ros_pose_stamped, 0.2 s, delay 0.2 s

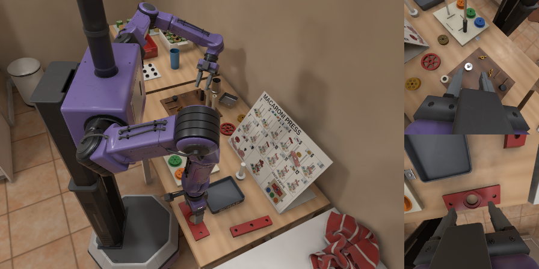R 317 -214 848, 0 0 -100, 40 -92 0, 75. L 362 393 949, -29 -58 -76, -90 44 0, 40. Base. Camera 287 -721 1825, 6 67 -74, 100 -3 5
right_pose: {position: {x: 0.3173, y: -0.2140, z: 0.8483}, orientation: {x: -0.979, y: -0.205, z: 0.001, w: 0.001}}
right_gripper: {position: 0.0747}
left_pose: {position: {x: 0.3622, y: 0.3929, z: 0.9494}, orientation: {x: 0.495, y: -0.799, z: 0.181, w: 0.291}}
left_gripper: {position: 0.0397}
base: {forward: 0.0000, left: 0.0000, turn_left: 0.000}

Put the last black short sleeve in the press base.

right_pose: {position: {x: 0.3173, y: -0.2141, z: 0.8483}, orientation: {x: -0.979, y: -0.205, z: 0.001, w: 0.001}}
left_pose: {position: {x: 0.3829, y: 0.5024, z: 0.9152}, orientation: {x: 0.528, y: -0.778, z: 0.189, w: 0.283}}
